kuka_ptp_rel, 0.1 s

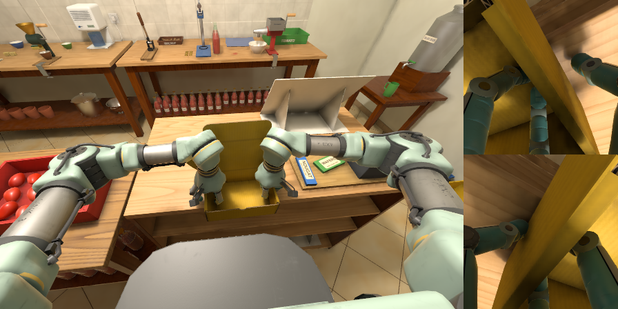R joints 75 39 -90 118 -139 106 136, 418 -161 866, 1 0 -100, 1 100 0, 5, tips 0 -21 143, 6 -3 145, -3 -2 144. L joints 72 19 -86 110 -144 115 144, 413 28 875, 0 -1 -100, -4 100 -1, 35, tips 0 42 147, 13 -11 149, -13 -11 149. Torso joints 381. Base. Camera 103 -8 1415, 68 -6 -73, -9 -100 0

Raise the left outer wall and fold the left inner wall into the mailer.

R: GRIP(32.2)
L: PTP_REL {A1 0.02, A2 0.04, A3 0.02, A4 0.05, A5 0.02, A6 0.02, A7 0.00}
L: GRIP(17.3)
L: SET_index({index_x -1.0, index_y 0.2, index_z 0.1})
L: SET_middle({middle_x 1.4, middle_y 0.9, middle_z 0.2})
